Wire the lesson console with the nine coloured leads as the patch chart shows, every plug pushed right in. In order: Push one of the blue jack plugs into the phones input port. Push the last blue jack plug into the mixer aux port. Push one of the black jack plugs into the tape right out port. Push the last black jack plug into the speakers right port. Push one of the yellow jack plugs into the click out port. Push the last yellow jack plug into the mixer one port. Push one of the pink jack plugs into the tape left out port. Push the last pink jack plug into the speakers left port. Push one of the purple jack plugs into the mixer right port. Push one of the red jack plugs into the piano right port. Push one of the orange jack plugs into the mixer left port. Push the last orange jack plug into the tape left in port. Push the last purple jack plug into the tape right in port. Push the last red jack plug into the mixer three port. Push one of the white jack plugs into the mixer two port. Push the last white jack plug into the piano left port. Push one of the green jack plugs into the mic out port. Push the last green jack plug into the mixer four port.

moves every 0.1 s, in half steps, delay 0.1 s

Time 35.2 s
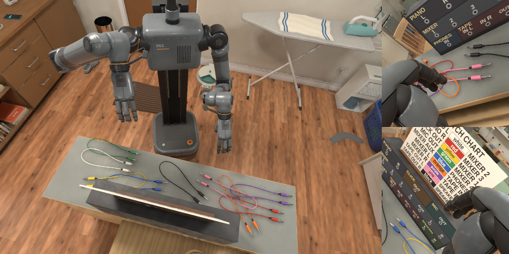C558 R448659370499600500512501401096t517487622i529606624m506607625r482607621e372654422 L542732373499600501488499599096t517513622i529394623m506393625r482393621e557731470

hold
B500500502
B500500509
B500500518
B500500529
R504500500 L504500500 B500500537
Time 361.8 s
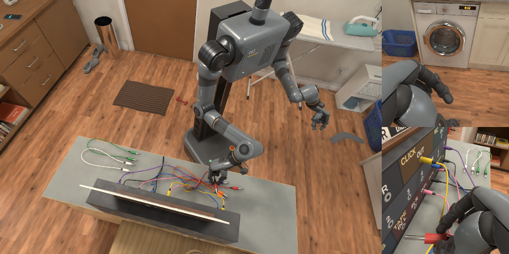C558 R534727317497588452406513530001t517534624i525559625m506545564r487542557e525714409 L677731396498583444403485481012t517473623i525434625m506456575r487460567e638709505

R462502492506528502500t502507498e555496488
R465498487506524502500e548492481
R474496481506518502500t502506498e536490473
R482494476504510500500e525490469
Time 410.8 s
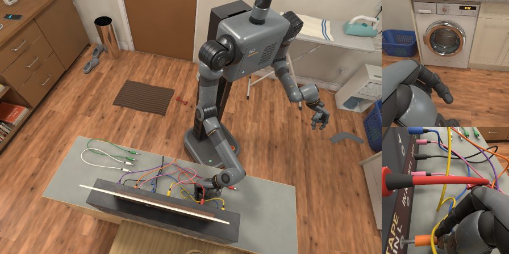C558 R520760306487583446421524556000t515543623i524554626m506545565r487542557e526712403 L677731397498582444403485481012t517473623i525434625m506456575r487460567e638709505

R496504466m500499503r500499503
R496506469
R496508469m500500502
R496510469r500500501
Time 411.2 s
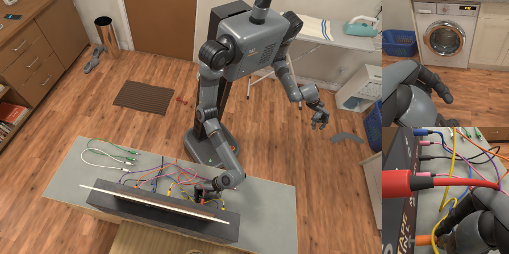C558 R520759303487583446421524556000t516544622i524554626m506544568r487541561e526711400 L677731397498582443403485481012t517473623i525434625m506456575r487460567e638709505

R498510473
R498510477
hold
hold
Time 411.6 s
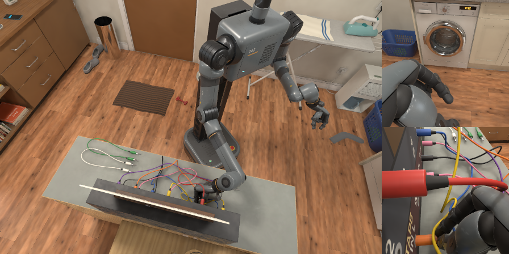C558 R519759301486583446421524556000t516544622i524554626m506544569r487541561e526711399 L677731397498582443403485481012t517473623i525434625m506456575r487460567e638709505

hold
R500510488
R502510497i499490496
R502510497t501499500i499495498m500500502r500500501
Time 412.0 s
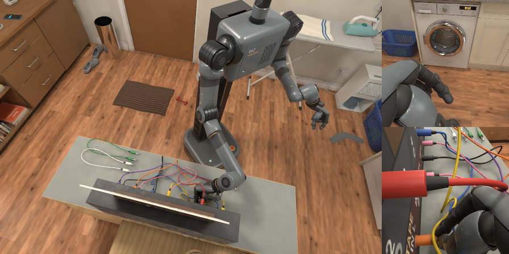C558 R519759301486583445421524556000t516543623i524554626m506544569r487541561e526711400 L677731397498583444403485481012t517473623i525434625m506456575r487460567e638709505

R504510498t501491501i501505499m500500504r500499504
Rt501485501i501511499m500500506r500499505
Rt500485501i501511499
Ri501510499
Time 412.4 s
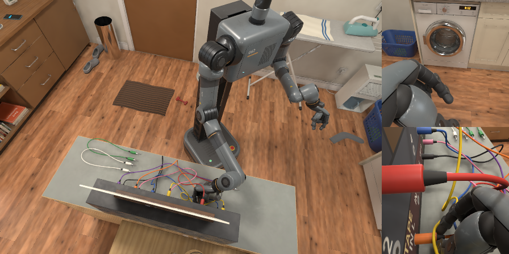C558 R520761301487583445420524555005t517531624i525562625m506544574r487540566e526711400 L677731396498583444403485481012t517473623i525434625m506456575r487460567e638709505

Rt500493500
Ri500505500
Ri500503501
R497500501t500506499i500500501m500500499
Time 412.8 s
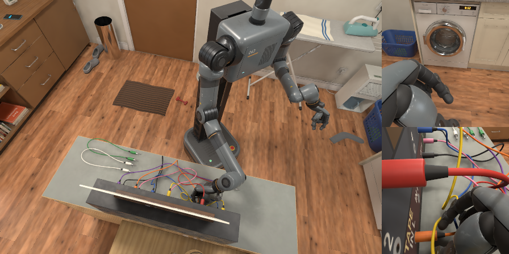C558 R520760301487583445420524555014t517525623i525568624m506544575r487540566e526711400 L677731396498583444403485481012t517473623i525434625m506456575r487460567e638709505

Rt501513498i500493499m500500497r500500498
R500500500t501517496i499488497r500500497
R502498501i499489497m500500497
R503494507t500507498m500500497r500500497
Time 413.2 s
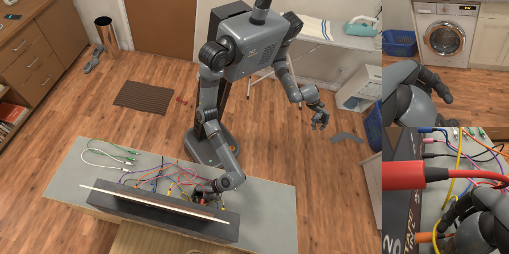C558 R520760301487583445420524555000t518541620i525559623m506544572r487540564e526711400 L677731396498583444403485481012t517473623i525434625m506456575r487460567e638709505

R503486514t500498501i500501500m500500497r500500497
R505474525t499491504i501509503m500500497r500500497
R508464536500498500500i501509503r500501498
R511464550500492500500i500505502m500500501r500501501e486512548
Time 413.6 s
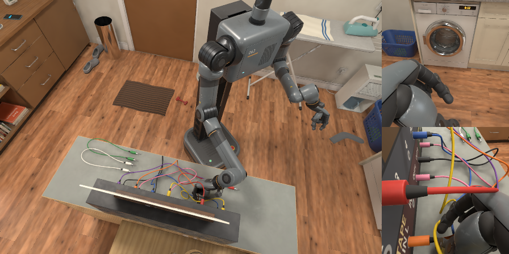C558 R521755306488583445420524555002t517535623i525565625m506544568r487540560e526713405 L677731396498583444403485481012t517473623i525434625m506456575r487460567e638709505

R513470558499486502500t500499500i500499500m500500503r500500503e478512560
R514482566501478503500t500494500i500499500m500500506r500500506e473510575
R517492573501470503500t500493500i500501500m500500505e466504585
R518498576501466503500i500501500r500500503
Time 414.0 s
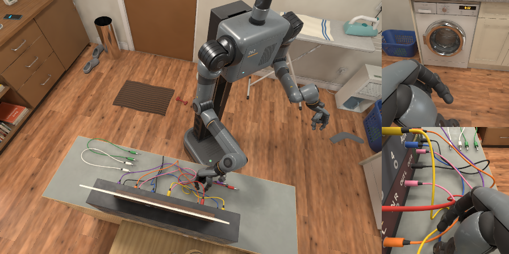C558 R524751318494583444413523544006t517531623i525565625m506544573r487540565e522714416 L677731396498583444403485481012t517473623i525434625m506456575r487460567e638709505

R518500576501464503500
R516500567499462502500
R515500557499462502500e433476564
R513500546501462503500e417472540
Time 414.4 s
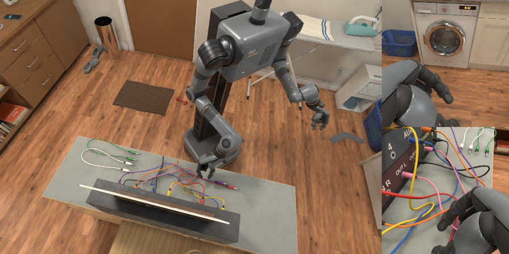C558 R529751336510582444403521515011t517527624i525565625m506544575r487540567e508711438 L677731396498583444403485481012t517473623i525434625m506456575r487460567e638709505

R509502537501462503500
R507502526502462501500e453474539
R506500520502464501500
R508500517501464503500
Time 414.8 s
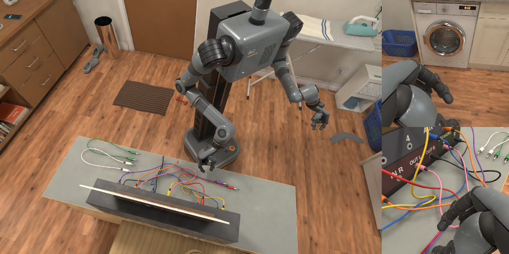C558 R531752343523583449403519488011t517527624i525565625m506544575r487540567e496705446 L677731396498583444403485481012t517473623i525434625m506456575r487460567e638709505

R507500514499462502500
R505500510499462502500
R503500509501462503500e447466504
R504500505501462503500e447466497
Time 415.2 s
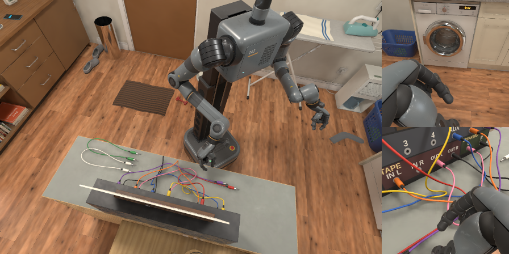C558 R533752346534584457410517461011t517527624i525565625m506544575r487540567e486699448 L677731396498583444403485481012t517473623i525434625m506456575r487460567e638709505

R504500500501462503500
R505500496499462502500
R503500492499462502500
R502502489502464501500e454464472
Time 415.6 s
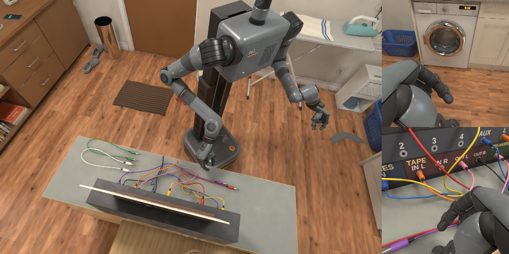C558 R534752346543584468424515437011t517527624i525565625m506544575r487540567e476692446 L677731396498583444403485481012t517473623i525434625m506456575r487460567e638709505

R501500484502464501500e454464464
R498500470501462503500e457466453
R498502458501462503500e461470442
R503508452499468502500e472480437
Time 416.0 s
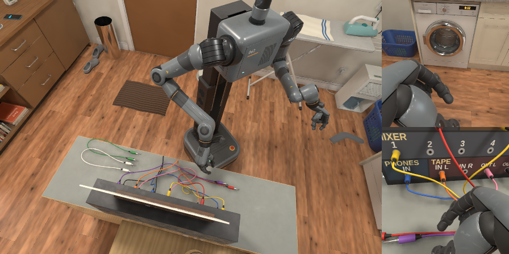C558 R534752340549585481444514418011t517527624i525565625m506544575r487540567e467685436 L677731396498583444403485481012t517473623i525434625m506456575r487460567e638708505

R507516452500476500500
R518524464500484500500
R528528478
R525524490500498500500
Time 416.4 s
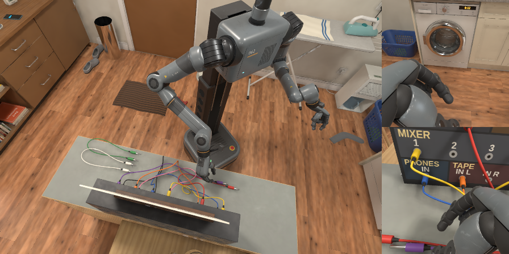C558 R538757332551585487455514412011t517527624i525565625m506544575r487540567e467686426 L677731396498583444403485481012t517473623i525434625m506456575r487460567e638709505

R518516497
R507508500
hold
hold
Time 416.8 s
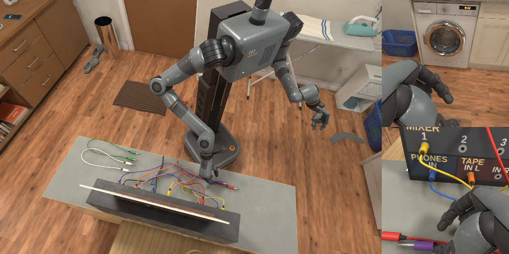C558 R540759332551585488455514412011t517527624i525565625m506544575r487540567e469689425 L677731396498583444403485481012t517473623i525434625m506456575r487460567e638709505

R500500500
R503502499t500503500i500498500
R511508498499498502500i500497499
R518516497499494502500t501508498i500493498m500500498r500500498
R519520496t500501500i500499500m500500501r500499500
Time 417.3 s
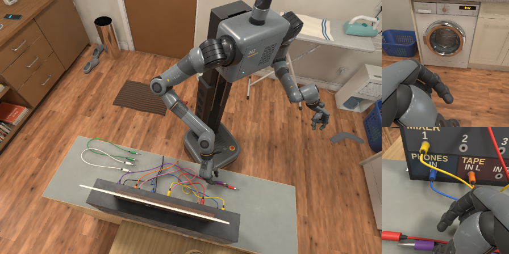C558 R541760332550586488455513412008t517529624i525564625m506544575r487540567e470690425 L677731396498583444403485481012t517473623i525434625m506456575r487460567e638709505

R518522497t501505499i500496499m500500499r500500499
R513520499500498500500t500508498i499493498m500500497r500500497
R509518501t500499500i500501500m500500501r500500501
R506512506t500502500i500498500m500499500r500500501
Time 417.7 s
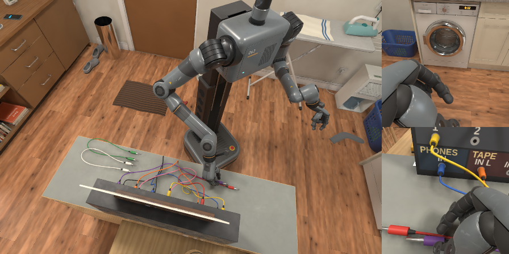C558 R545765331550586489458513410000t517537622i524556623m506544572r487540564e473693423 L677731396498583444403485481012t517473623i525434625m506456575r487460567e638709505

R503506509t499494502i500506502m500500502r500500502
R504502512e498498503
R503502514r500500501
R501504513t500498500i500503501
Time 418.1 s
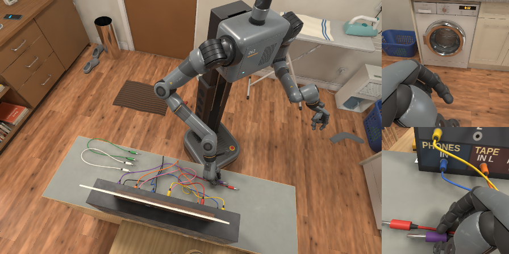C558 R546766333550586489458513410004t517532624i525562624m506544574r487540566e473693424 L677731396498583444403485481012t517473623i525434625m506456575r487460567e638709505

R502506511
R500506507
R500506504
hold
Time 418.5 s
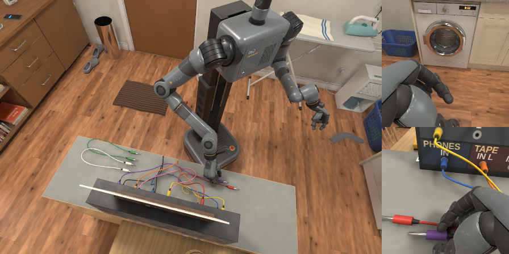C558 R546766335550586488458513410007t517530623i525563625m506544575r487540567e474694426 L677731396498583444403485481012t517473623i525434625m506456575r487460567e638709505

hold
R500506500
R498504499i500500501
R499504497
R499508497
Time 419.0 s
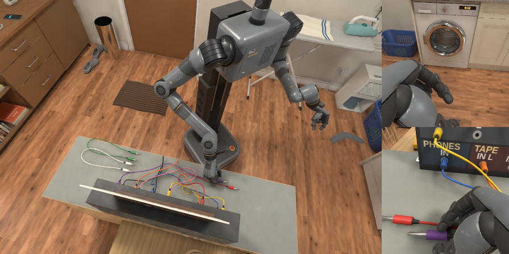C558 R546766335550586488458513410007t517530623i525563625m506544575r487540567e474694425 L677731396498583444403485481012t517473623i525434625m506456575r487460567e638709505

R501510498
R502506497i500499499
R499506497
hold
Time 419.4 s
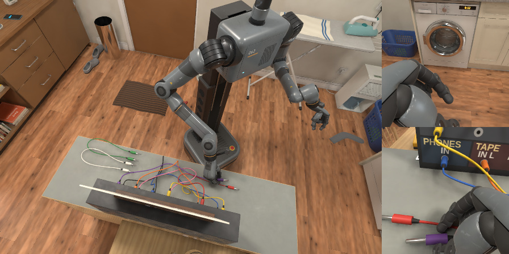C558 R546768334550586489458513410006t517530623i525563625m506544575r487540567e474694425 L677731396498583444403485481012t517473623i525434625m506456575r487460567e638709505

R498502496
R499502494
hold
hold
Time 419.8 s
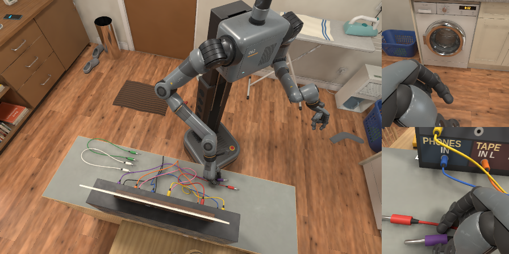C558 R546768333550586489458513410006t517530623i525561624m506544575r487540567e475694424 L677731396498583444403485481012t517473623i525434625m506456575r487460567e638709505

hold
R500500500500492500500i500502501
R500500500500482500500i500503501
R500502500500478500500
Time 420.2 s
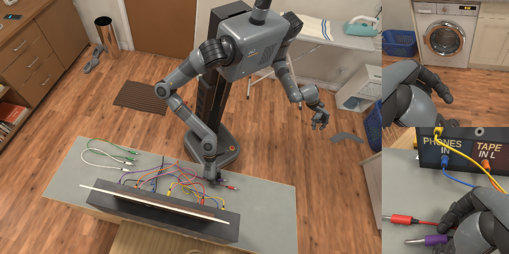C558 R546768333551586491461513409006t517530623i525562625m506544575r487540567e473693423 L677731396498583444403485481012t517473623i525434625m506456575r487460567e638709505

R502502501502478501500i500499500
R502504501502486501500i500501500
Ri500499500
hold
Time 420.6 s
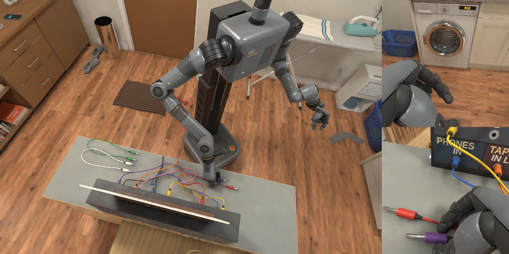C558 R546768333551586497473513405006t517530623i525562625m506544575r487540567e470690419 L677731396498583444403485481012t517473623i525434625m506456575r487460567e638709505

Rt500502500i500498500
Rt500504500i499495500
Rt500504500i499494500
Rt500504500i499494500
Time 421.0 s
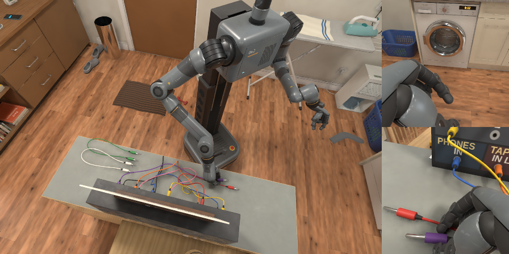C558 R546768333551586497473513405003t517532623i525560625m506544575r487540567e470690419 L677731396498583444403485481012t517473623i525434625m506456575r487460567e638709505

Rt501502499i500496498
R502506504t501506498i500493497m500500498r500500498
Rt501510497i499490496m500500497r500500497
Ri499490496m500500497r500500497
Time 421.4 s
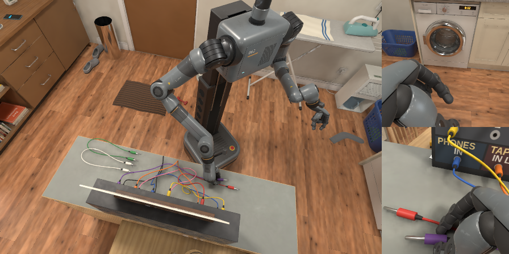C558 R546768334551586497473513405002t517533623i525558625m506544574r487540566e470690419 L677731396498583444403485481012t517473623i525434625m506456575r487460567e638709505

Rm500500497r500500497
Ri499490496m500500497r500500497
Rm500500497r500500497
hold
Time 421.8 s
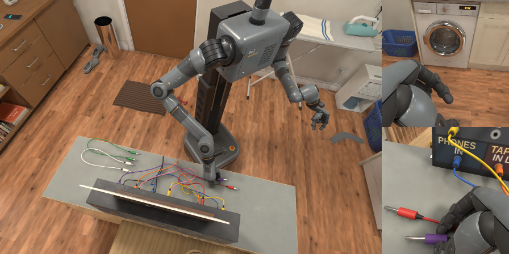C558 R546768334551586497473513405001t516533623i524558625m506544570r487540562e470690419 L677731396498583444403485481012t517473623i525434625m506456575r487460567e638709505

Rt501510497m500500497r500500497
Rt502511497i499488496m500500497
R500502500t502513496i499487495m500500497r500501498
Ri499486495m500500497r500501498
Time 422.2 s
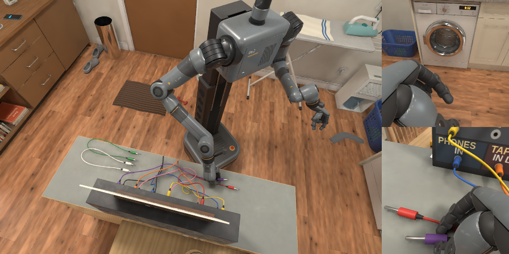C558 R546768334551586498473513405001t516534623i524558625m506544566r487540558e470690419 L677731396498583444403485481012t517473623i525434625m506456575r487460567e638709505

Rm500501498
R500500500r500501499
hold
R498498499t502511497i499489496r500502499
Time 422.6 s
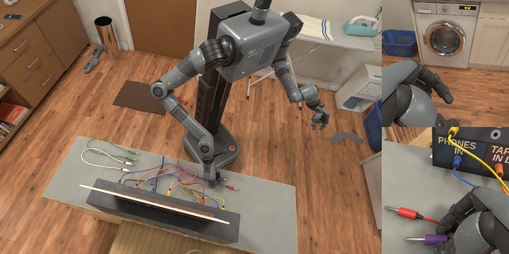C558 R546768334551586498473513405001t516534623i524557625m506545564r487542557e470690419 L677731396498583444403485481012t517473623i525434625m506456575r487460567e638709505

R497494501500502500500t502507498i499493497
R496486500500504500500t503506499i500495498
R493472500500508500500m500500501r500499501e491486503
R489458498500512500500e487482506
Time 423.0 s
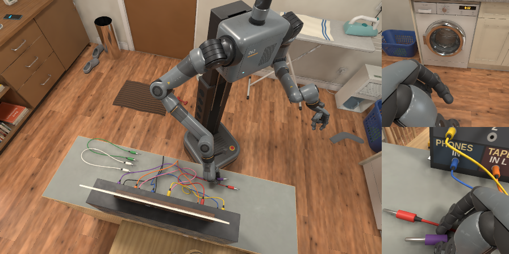C558 R545765334551586496470513406002t516533623i524558625m506545564r486543556e469688420 L677731396498583444403485481012t517473623i525434625m506456575r487460567e638709505

R483454496498518499500e490488512
R480458494498524499500
R477468492500530500500t501507498i499493498
R477476488500536500500t501506498
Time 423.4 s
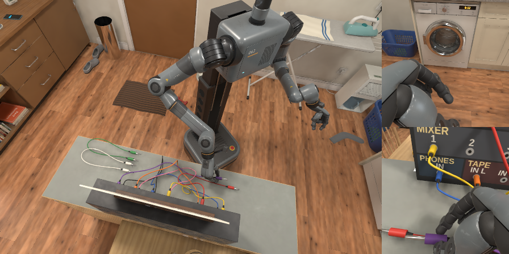C558 R541756332550586487454513412002t517533624i524558625m506545564r487542557e468687424 L677731396498583444403485481012t517473623i525434625m506456575r487460567e638709505

R477482488500538500500
R478484490499538502500t502506498
R476482489499538502500e522524510
R477482488500538500500t502507498e522522502
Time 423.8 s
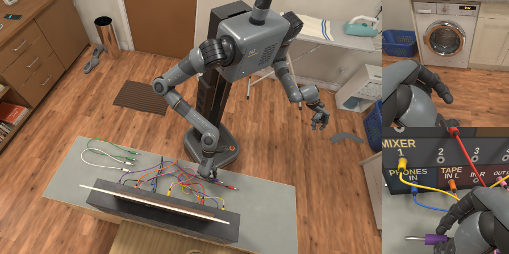C558 R536752329544586474432513428002t516533623i524558625m506545564r487542557e473693428 L677731396498583444403485481012t517473623i525434625m506456575r487460567e638709505

R477482488500538500500t502506499
R477484488500538500500
R477484488499538502500t502507498
R477486488501538503500t502507498i500494498
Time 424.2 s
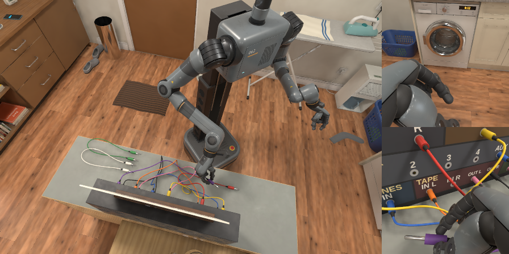C558 R531748326535586462414513450002t516533624i524558625m506545564r487542557e479698428 L677731396498583444403485481012t517473623i525434625m506456575r487460567e638709505

R478492486502538501500e532524483
R478498483500538500500r500500501
R477504480500538500500
R479508481500536500500
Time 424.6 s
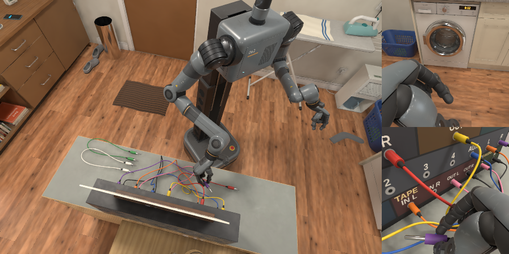C558 R525748322523586454404514476002t517533623i524558625m506545564r487542558e487704425 L677731396498583444403485481012t517473623i525434625m506456575r487460567e638708505

R482508484499530502500
R487508487499524502500
R493504493500514500500
hold
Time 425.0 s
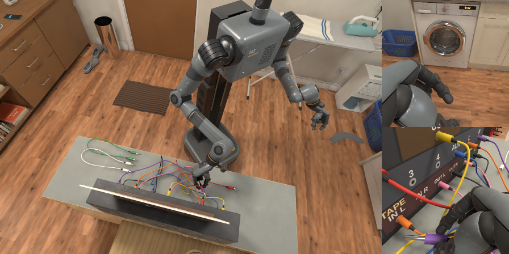C558 R522749319515586451401514494002t517533623i524558625m506545564r487542558e493707422 L677731396498583444403485481012t517473623i525434625m506456575r487460567e638708505

hold
hold
R493502496502510501500
R488506490502520501500e517508478
R484510485502528501500
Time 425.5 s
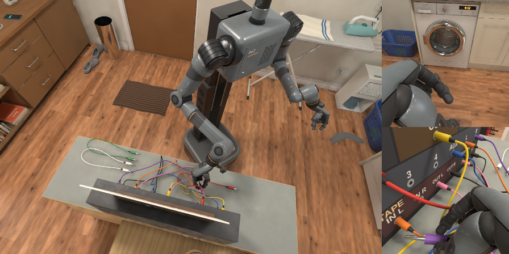C558 R521749318512586451401513499002t517533623i524558625m506545564r487542558e495708419 L677731396498583444403485481012t517473623i525434625m506456575r487460567e638709505

R479514481503534499500
R471518482503536499500
R465522487503536502500e541510474
R461528494503534502500e546512484
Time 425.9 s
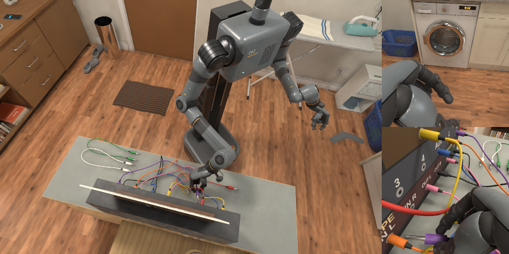C558 R515753314500587451404513524002t517533623i524558625m506545564r487542558e503711413 L677731396498583444403485481012t517473623i525434625m506456575r487460567e638709505

R458530499504530500500e545512493
R458528506504524500500e537510498
R465522511503518499500e522504500
R475516510502512501500
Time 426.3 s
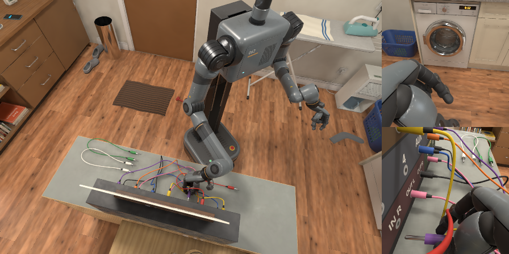C558 R506759314490588454411512543002t517533623i524558625m506545564r487542558e511712412 L677731396498583444403485481012t517473623i525434625m506456575r487460567e638709505

R484510506502508501500
R492506505
hold
hold
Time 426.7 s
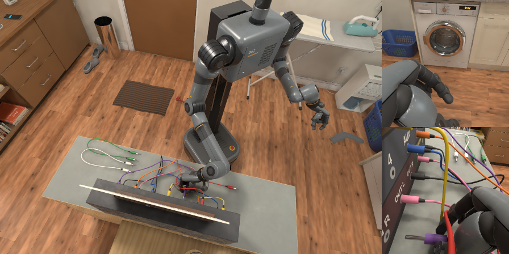C558 R503760316487589456413511548002t517533623i524558625m506545564r487542558e511712412 L677731396498583444403485481012t517473623i525434625m506456575r487460567e638709505

hold
R497500493
R497500486
R495500478
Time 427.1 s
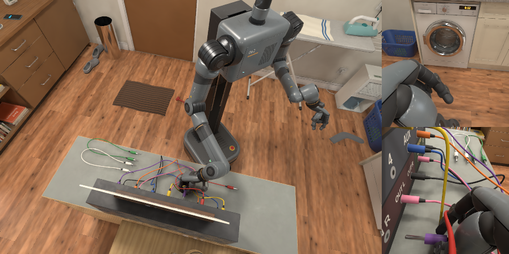C558 R503760314487589456413511548002t517533623i524558625m506545564r487542558e511712411 L677731396498583444403485481012t517473623i525434625m506456575r487460567e638709505

R494500477497498501500
R494500480
R496500483
R499500487
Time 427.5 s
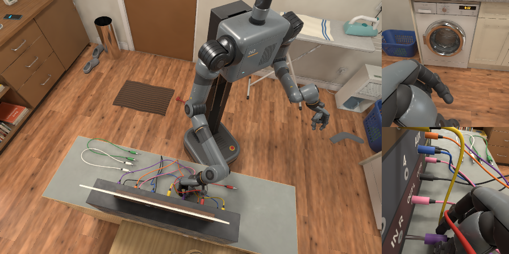C558 R502760310487588454412512547002t517533623i524558625m506545564r487542558e511712408 L677731396498583444403485481012t517473623i525434625m506456575r487460567e638709505

R498500492
hold
R499500497
hold
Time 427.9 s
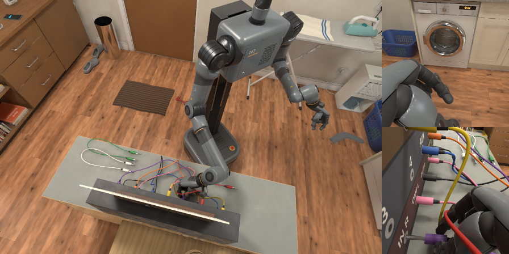C558 R502760309487588454412512547002t517533623i524558625m506545564r487542558e512711407 L677731396498583444403485481012t517473623i525434625m506456575r487460567e638709505

hold
hold
R499502494
R498502492
R498502489
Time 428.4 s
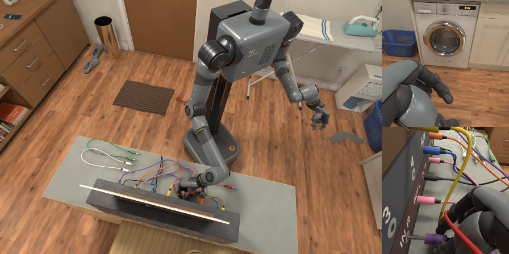C558 R501760308487588454412512547002t517533623i524558625m506545564r487542558e512711406 L677731396498583444403485481012t517473623i525434625m506456575r487460567e638709505

R498502489
R498502492
hold
Rt501508498i499491497r500500499
